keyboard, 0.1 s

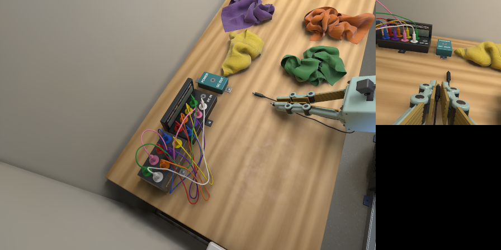R 226 577 373, -76 50 42, 49 0 87, 10. Base. Camera 615, -13 87 48, 99 14 0

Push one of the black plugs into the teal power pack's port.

> r25 k1 x10
